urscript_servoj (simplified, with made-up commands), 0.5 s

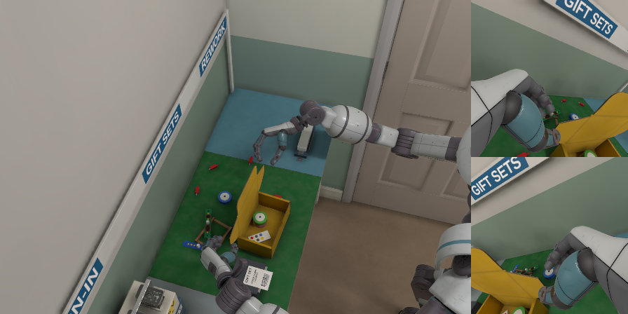R joints 64 29 -23 96 68 -59 42, 831 -80 184, -5 83 -56, 100 5 -1, 35, tips 22 30 153, 30 85 154, 6 86 155. L joints 59 53 -21 91 95 -50 28, 811 322 190, 5 -83 -56, -100 -5 -2, 34, tips 22 -31 153, 30 -85 155, 6 -85 154. Torso joints 432. Camera 378 974 1686, 30 -53 -79, -90 -43 -5
right: servoj([1.1186, 0.5117, -0.3959, 1.6695, 1.1901, -1.0364, 0.7407])
right: rq_move(180)
right: set_thumb([0.022, 0.030, 0.153])
right: set_index([0.030, 0.085, 0.154])
right: set_middle([0.006, 0.086, 0.155])
left: servoj([1.0377, 0.9269, -0.3660, 1.5948, 1.6582, -0.8807, 0.4836])
left: rq_move(182)
left: set_thumb([0.022, -0.031, 0.153])
left: set_index([0.030, -0.085, 0.155])
left: set_middle([0.006, -0.085, 0.154])
set_torso([0.432])

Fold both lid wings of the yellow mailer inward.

right: servoj([1.1199, 0.4844, -0.4177, 1.6805, 1.1469, -1.0284, 0.7736])
right: rq_move(194)
right: set_thumb([0.021, 0.033, 0.153])
right: set_index([0.030, 0.082, 0.154])
right: set_middle([0.006, 0.082, 0.155])
left: servoj([1.0398, 0.9136, -0.3898, 1.6229, 1.6139, -0.8640, 0.5329])
left: rq_move(197)
left: set_thumb([0.021, -0.034, 0.153])
left: set_index([0.030, -0.081, 0.155])
left: set_middle([0.006, -0.083, 0.154])
